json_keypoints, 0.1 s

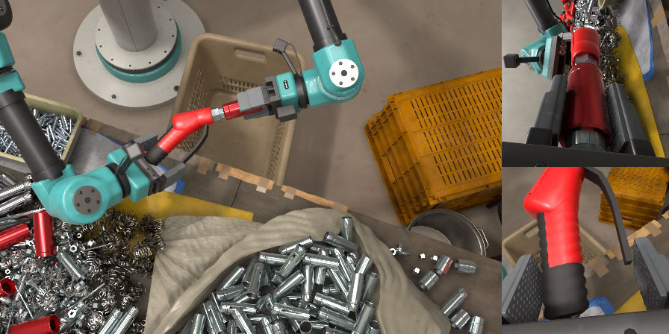R 800 -96 885, -22 89 -41, 96 27 8, 79. L 783 91 920, -24 -95 -20, 4 19 -98, 33. Camera 1161 -100 1828, -27 15 -95, 43 90 2
{"right": {"points": [826.6, -202.6, 934.4, 752.8, -109.9, 881.3, 847.9, -82.7, 889.5]}, "left": {"points": [811.1, 205.2, 943.7, 783.7, 96.2, 894.0, 781.8, 85.9, 946.1]}}

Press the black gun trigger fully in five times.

{"right": {"points": [820.3, -204.8, 934.5, 746.6, -112.1, 881.4, 841.6, -85.0, 889.4]}, "left": {"points": [811.1, 205.4, 943.3, 783.4, 95.2, 898.9, 781.9, 87.0, 941.8]}}
